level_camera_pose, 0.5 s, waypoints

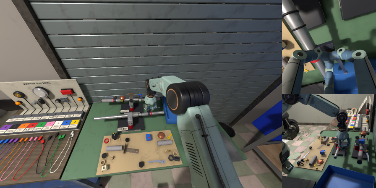R 72 608 534, 0 100 -1, 69 0 73, 0, tips 0 -5 132, 6 4 132, -5 4 133. Base. Camera 739, 0 64 77, 100 0 0
R518652383500600499569500573000t500500500i500500500m500500500 B500500500

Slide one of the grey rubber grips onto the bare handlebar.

R518644384500600499569500573024t500486500i511506500m487506499
